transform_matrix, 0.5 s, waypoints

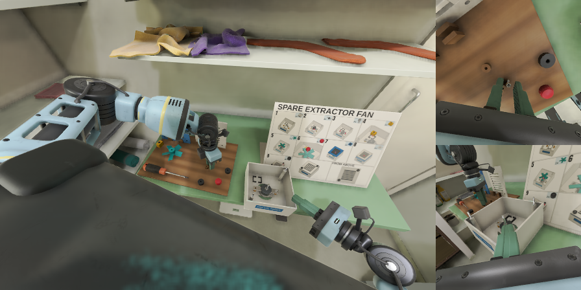R 388 -125 950, 47 84 -25, 87 -49 0, 0. L 430 210 894, -2 -1 -100, -60 -80 2, 20. Base. Camera 114 33 1419, 61 27 -74, 41 -91 0
right matrix: 0.124 0.874 0.471 0.388 0.222 -0.487 0.845 -0.125 0.967 0.000 -0.254 0.950; gripper: 0.000
left matrix: 0.802 -0.597 -0.019 0.430 -0.597 -0.802 -0.008 0.210 -0.010 0.017 -1.000 0.894; gripper: 0.020
base: 0.000 0.000 0.000

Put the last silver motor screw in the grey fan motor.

right matrix: 0.127 0.873 0.471 0.388 0.228 -0.488 0.843 -0.126 0.965 0.000 -0.261 0.948
left matrix: 0.802 -0.596 -0.018 0.430 -0.597 -0.802 -0.008 0.210 -0.010 0.017 -1.000 0.893; gripper: 0.000
